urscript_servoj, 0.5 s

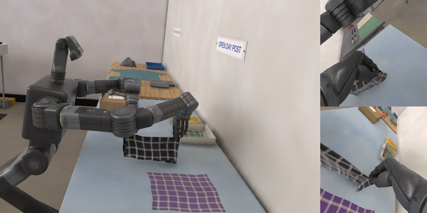R joints 102 22 -80 52 117 -81 -59, 614 -88 159, 0 0 -100, 0 100 0, 0, tips 14 40 125, 21 50 126, 4 50 126, -13 47 122, -28 49 109. L joints 102 20 -80 107 98 -63 -2, 380 -87 158, 0 0 -100, 0 100 0, 0, tips 15 -38 125, 23 -50 126, 4 -49 125, -12 -47 121, -28 -49 109. Torso joints 202. Base. Camera 358 -1380 674, 12 95 -28, 99 -10 10
servoj([1.7762, 0.3781, -1.4011, 0.9137, 2.0491, -1.4195, -1.0231]) # right
rq_move(255) # right
set_thumb([0.014, 0.040, 0.125]) # right
set_index([0.021, 0.050, 0.126]) # right
set_middle([0.004, 0.050, 0.126]) # right
set_ring([-0.013, 0.047, 0.122]) # right
set_little([-0.028, 0.049, 0.109]) # right
servoj([1.7809, 0.3409, -1.3962, 1.8648, 1.7152, -1.0977, -0.0337]) # left
rq_move(255) # left
set_thumb([0.015, -0.038, 0.125]) # left
set_index([0.023, -0.050, 0.126]) # left
set_middle([0.004, -0.049, 0.125]) # left
set_ring([-0.012, -0.047, 0.121]) # left
set_little([-0.028, -0.049, 0.109]) # left
set_torso([0.202])
set_base([0.000, 0.000, 0.0000])

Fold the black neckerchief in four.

set_thumb([0.017, 0.058, 0.118]) # right
set_index([0.020, 0.039, 0.122]) # right
set_middle([0.004, 0.045, 0.123]) # right
set_little([-0.028, 0.048, 0.109]) # right
set_thumb([0.017, -0.056, 0.118]) # left
set_index([0.020, -0.039, 0.121]) # left
set_middle([0.004, -0.045, 0.123]) # left
set_ring([-0.012, -0.046, 0.121]) # left
set_base([0.000, 0.000, -0.0001])
